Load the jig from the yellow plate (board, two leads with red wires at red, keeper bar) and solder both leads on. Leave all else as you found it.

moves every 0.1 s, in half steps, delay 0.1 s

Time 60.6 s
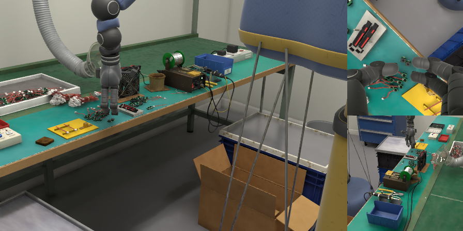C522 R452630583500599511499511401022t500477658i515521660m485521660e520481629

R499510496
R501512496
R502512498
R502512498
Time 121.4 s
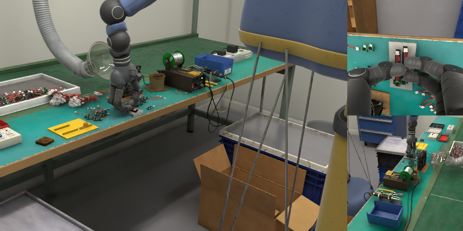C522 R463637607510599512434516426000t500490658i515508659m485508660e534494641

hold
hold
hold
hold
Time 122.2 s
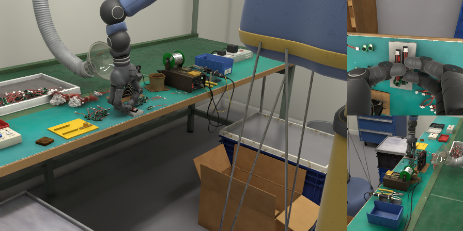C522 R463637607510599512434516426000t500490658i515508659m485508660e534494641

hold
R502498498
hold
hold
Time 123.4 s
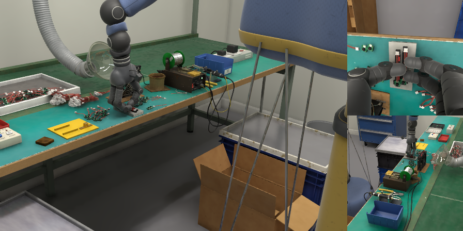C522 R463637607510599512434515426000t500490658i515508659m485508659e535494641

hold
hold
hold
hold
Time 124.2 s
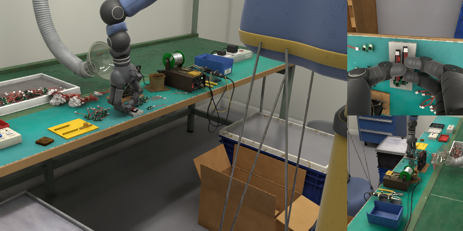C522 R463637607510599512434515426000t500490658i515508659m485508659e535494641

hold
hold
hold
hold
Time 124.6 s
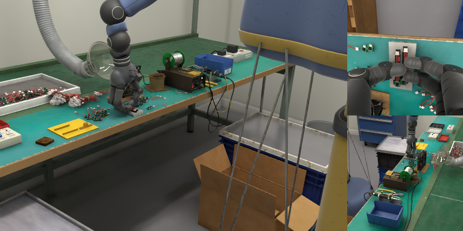C522 R463637607510599512434516426000t500490658i515508659m485508659e535494641

hold
hold
hold
hold
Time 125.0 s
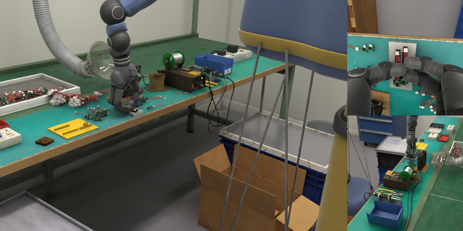C522 R463637607510599512434516426000t500490658i515508659m485508659e535494641

hold
hold
R502498500
hold
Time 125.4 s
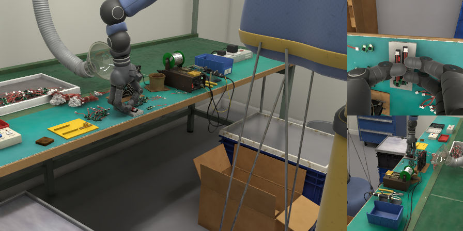C522 R463637607510599512434515426000t500490658i515508659m485508659e535494641

hold
hold
hold
hold
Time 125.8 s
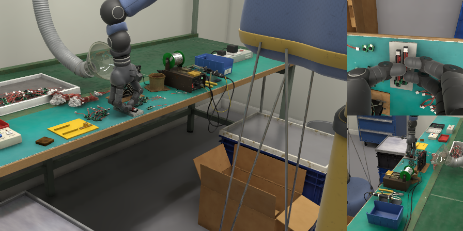C522 R463637607510599512434515426000t500490658i515508659m485508659e535494641

hold
Rt500498500i500502500m500502500
Rt500495501i500506501m500506501
Rt500493501i500508501m500508501
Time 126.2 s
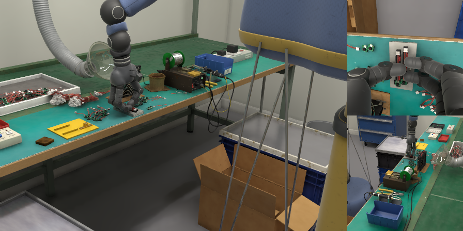C522 R463637607510599512434516426000t500490658i515508659m485508659e535494641

Ri500507501m500508501
Rt500495500i500506501m500506501
Ri500502501m500502501
hold
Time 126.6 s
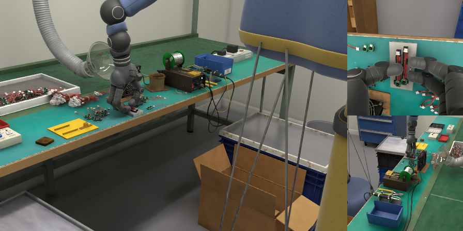C522 R463637607510599512434516426009t500484658i515516660m485516660e535494641

Rt500497502i500499500m500499500
hold
hold
hold
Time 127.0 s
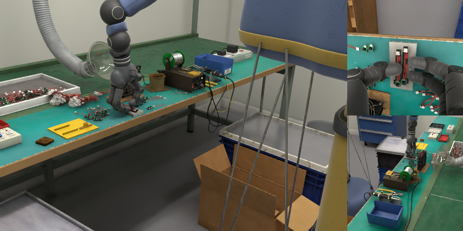C522 R463637607511599512434516426011t500482658i515516660m485516660e535494641

Rt500498502
hold
hold
hold
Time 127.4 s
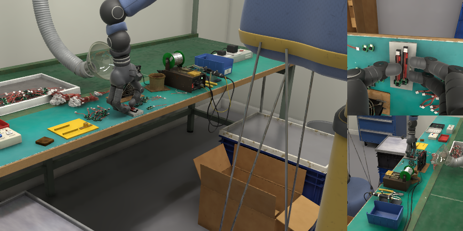C522 R463636607511599512434516427011t500482658i515516660m485516660e534494641

hold
Rt500498502
hold
hold
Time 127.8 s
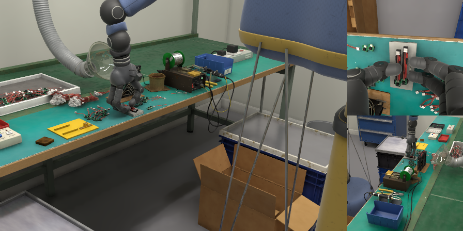C522 R463636607511599512434516427011t500483658i515516660m485516660e534494641

Rt500498502
hold
hold
hold
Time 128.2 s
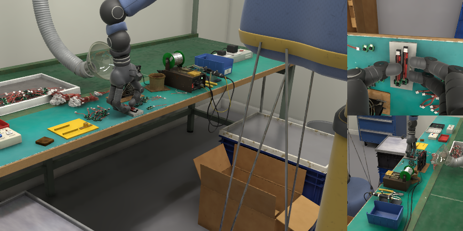C522 R463636607511599512434516427010t500483659i515516660m485516660e534494641

hold
hold
hold
hold
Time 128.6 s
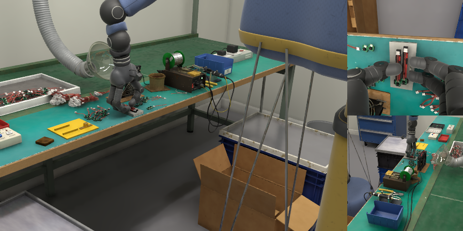C522 R463636607511599512434516427010t500483659i515516660m485516660e534494641

hold
hold
hold
hold
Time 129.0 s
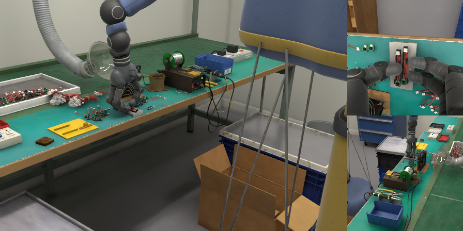C522 R463636607511599512434516427010t500483659i515516660m485516660e534494641

hold
hold
hold
hold
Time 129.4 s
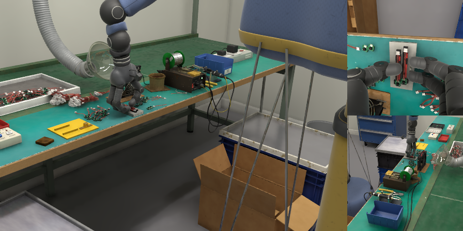C522 R463636607511599512434516427010t500483659i515516660m485516660e534494641

hold
hold
hold
hold
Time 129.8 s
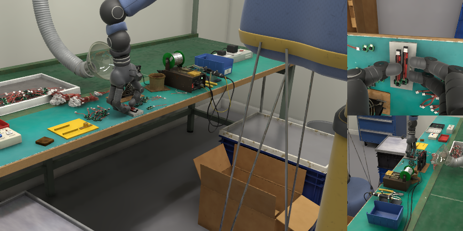C522 R463636607511599512434516427010t500483659i515516660m485516660e534494641

hold
Rt500504501i500495500m500495500
Rt500505500
Ri500495500m500495500
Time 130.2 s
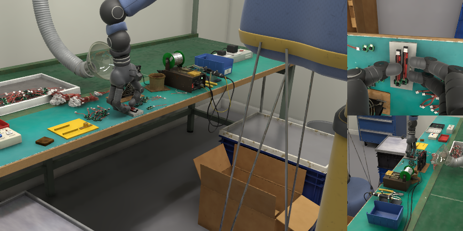C522 R463636607511599512434516427009t500483659i515515660m485515660e534494641

Rt500504500i500495500m500495500
Rt500503500i500499500m500499500
Rt500504500
Rt500500499i500498499m500498499
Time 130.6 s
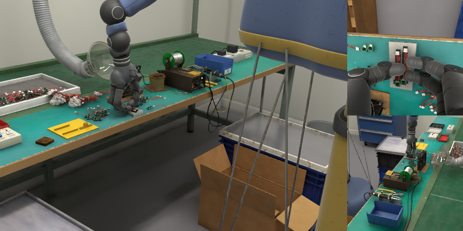C522 R463637607510599512434516426000t500489659i515510661m485511661e534494641

hold
hold
Ri500498499
Rm500498499
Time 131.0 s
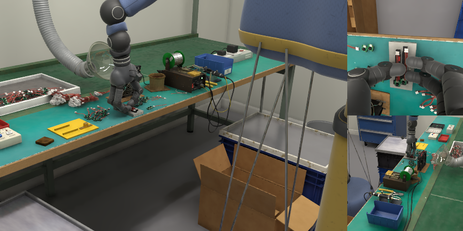C522 R463637607510599511434515426000t500489658i515510661m485511660e535494641

hold
hold
hold
hold
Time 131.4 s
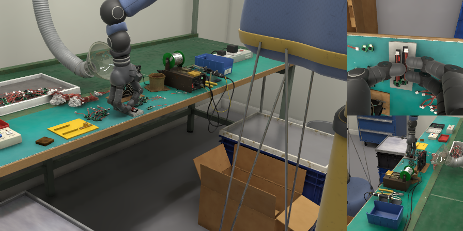C522 R463637607510599511434515426000t500489658i515510660m485511660e535494641

hold
hold
hold
hold
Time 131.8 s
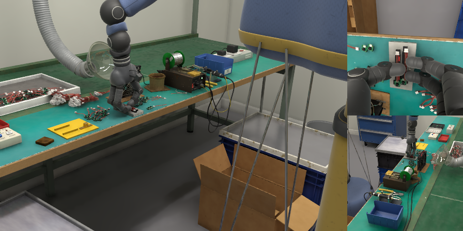C522 R463637607510599511434515426000t500489658i515510660m485511660e535494641

hold
hold
hold
hold
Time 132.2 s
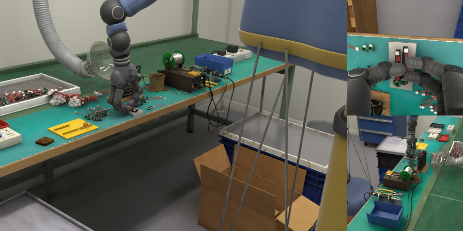C522 R463637607510599511434515426000t500489658i515510660m485511660e535494641

hold
hold
hold
hold
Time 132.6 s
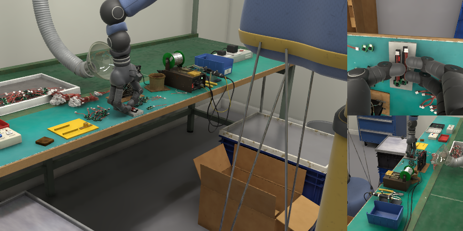C522 R463637607510599511434515426000t500489658i515510660m485511660e535494641

hold
hold
hold
hold
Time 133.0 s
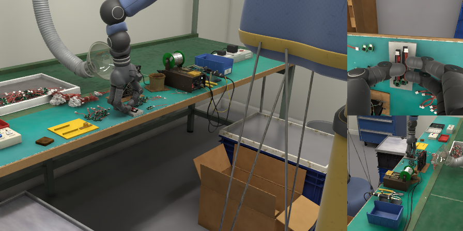C522 R463637607510599511434515426000t500489658i515510660m485511660e535494641

hold
hold
hold
R502496500
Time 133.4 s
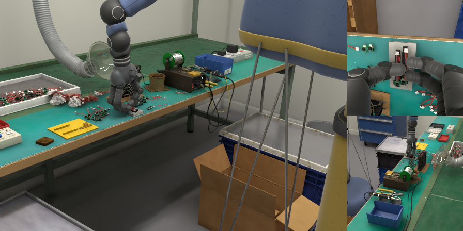C522 R463637607510599511434515426000t500489658i515510660m485511660e535494641

hold
hold
hold
Ri500498499m500498499
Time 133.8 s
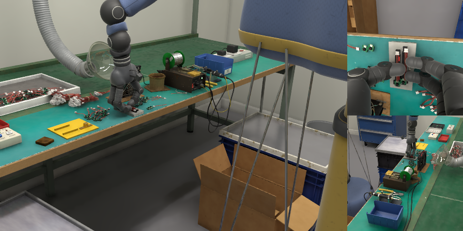C522 R463637607510599511434516426000t500489658i515510660m485511660e535494641

Ri500498499m500498499
Rm500498499
hold
hold
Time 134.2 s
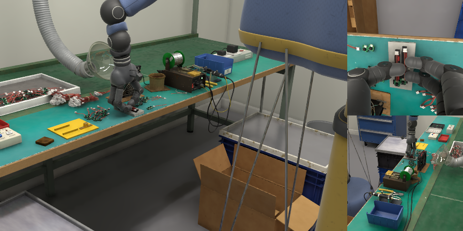C522 R463637607510599512434516426000t500489658i515509660m485510660e535494641

hold
R499496496t500501500
hold
hold
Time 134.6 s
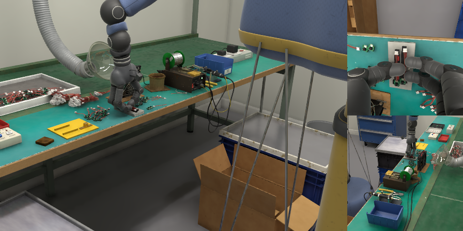C522 R463636607510599512434516426000t500489658i515509660m485509660e535494641

Rm500499500
hold
hold
Ri500498499
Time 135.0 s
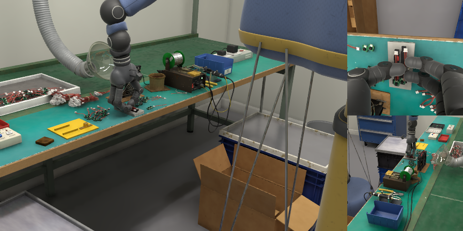C522 R463636607510599512434516426000t500489658i515509660m485508660e535494641

hold
hold
R502496500
R502496500500498500500
